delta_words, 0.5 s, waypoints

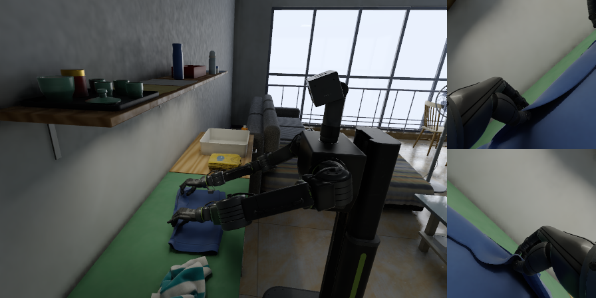R -195 684 1147, -57 82 1, -82 -57 1, 5, tips 13 27 105, 17 47 106, 4 43 106, -11 47 102, -23 73 92. L -188 687 905, -57 82 9, 81 57 -13, 4, tips 13 -28 105, 18 -44 106, 4 -45 106, -11 -47 102, -24 -75 92. Base. Camera 1500, 1 35 94, 100 -2 0

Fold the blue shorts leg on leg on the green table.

R right 2 down 1 away 1 close 5t500506499i500493499m500494500r500491500l500502499 L right 3 down 1 close 4t502479493i498514494m500510497r500508500l501501500 B500500500
